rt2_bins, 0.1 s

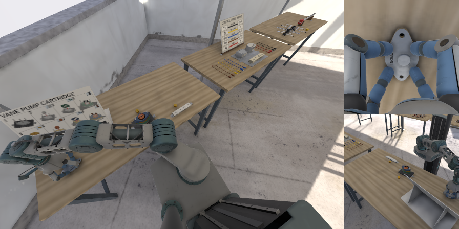R 354 606 23, 0 1 -100, 93 -38 0, 47, tips 0 -32 155, 32 0 155, 0 33 155, -34 0 155. Base. Camera 4 133 717, 51 -23 -83, -41 -91 0

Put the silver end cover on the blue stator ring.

0 128 128 129 128 128 128 205 128 128 128 128 128 128 128 129 129 127 128 128 128 128 128
